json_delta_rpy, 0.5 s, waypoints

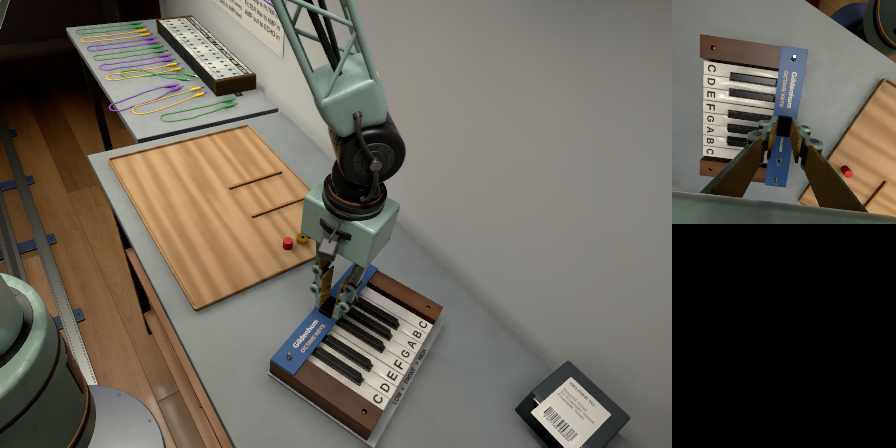R 526 -295 83, 0 0 -100, -26 96 0, 25. Base. Camera 142 -604 732, 55 48 -69, 74 -66 13

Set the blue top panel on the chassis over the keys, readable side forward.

{"arm": {"position": {"x": 0.0, "y": 0.0, "z": 2.6}, "rotation": {"roll": 0.1, "pitch": 0.0, "yaw": -0.5}, "grip": 0.23}, "base": {"forward": 0.0, "left": 0.1, "turn_left": 0.0}}
